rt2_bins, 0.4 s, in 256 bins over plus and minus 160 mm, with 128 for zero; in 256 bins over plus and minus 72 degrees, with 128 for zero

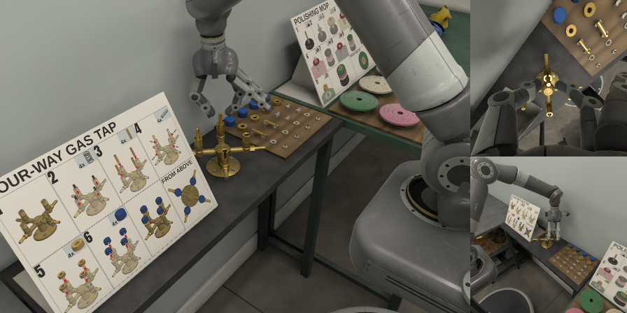R 633 -63 147, -4 -4 -100, -77 -63 6, 24, tips 0 -25 175, 30 122 159, 0 23 178, -30 125 157. Base. Camera 8 666 727, 49 -62 -61, -79 -62 0

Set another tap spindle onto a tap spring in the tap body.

0 124 115 140 127 128 110 213 128 128 128 128 128 128 128 128 128 128 128 128 128 128 128
